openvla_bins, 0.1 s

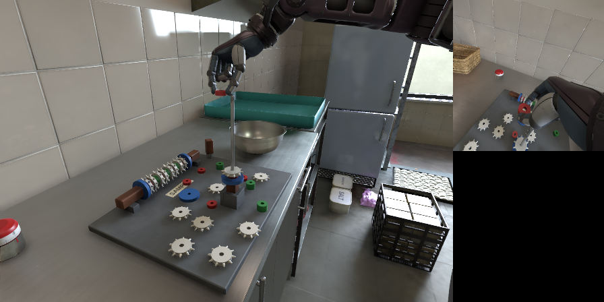R -10 -119 482, -20 98 -2, -89 -18 43, 10, tips 13 23 104, 13 54 105, 5 37 53, -9 36 47, -18 35 43. Base. Camera 372, -1 -92 -40

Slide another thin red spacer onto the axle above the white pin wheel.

133 127 131 128 128 128 0 127 125 129 128 131 129 128 129 127 128 128 128 128 128 128 128 128 128
